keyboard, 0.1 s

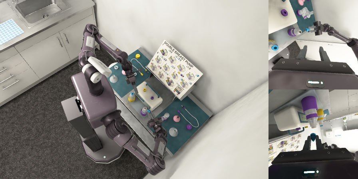R 228 1402 478, -37 22 90, -93 -13 -35, 16. L 106 1266 604, 38 55 -75, 5 -82 -58, 43. Base. Camera 1553, 6 90 44, 100 -7 0

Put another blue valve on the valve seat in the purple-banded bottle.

R> a8 r7 w6 i4 j1 x1 L> d4 f1 s8 k3 l1
